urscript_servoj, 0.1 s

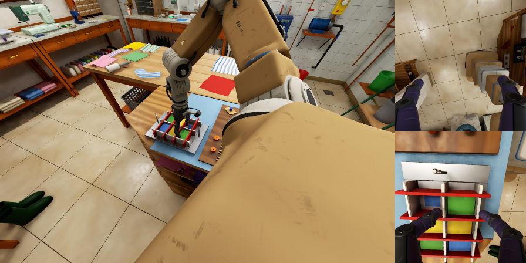R joints -49 135 18 119 -43 7 52, 320 -392 86, 0 1 -100, -12 99 1, 66, tips 0 -41 146, 0 41 147. L joints -18 146 36 111 -69 49 -122, 331 336 340, 0 0 -100, 0 -100 0, 126, tips 0 75 146, 0 -74 147. Torso joints 581. Base. Head -60 50. Camera 56 -67 566, 32 -55 -77, -87 -50 0
servoj([-0.8497, 2.3483, 0.3216, 2.0803, -0.7486, 0.1227, 0.9091]) # right
rq_move(122) # right
set_thumb([0.000, -0.041, 0.146]) # right
set_index([0.000, 0.041, 0.147]) # right
servoj([-0.3132, 2.5530, 0.6283, 1.9327, -1.2115, 0.8593, -2.1273]) # left
rq_move(0) # left
set_thumb([0.000, 0.075, 0.146]) # left
set_index([0.000, -0.074, 0.147]) # left
set_torso([0.581])
set_base([0.000, 0.000, 0.0000])
set_head([-1.0453, 0.8743])

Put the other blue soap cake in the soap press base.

servoj([-0.6972, 2.3023, 0.2727, 2.1255, -0.8143, 0.1864, 0.8709]) # right
rq_move(121) # right
set_index([0.000, 0.042, 0.147]) # right
servoj([-0.3118, 2.5523, 0.6289, 1.9346, -1.2118, 0.8591, -2.1262]) # left
set_base([0.000, 0.000, -0.0001])
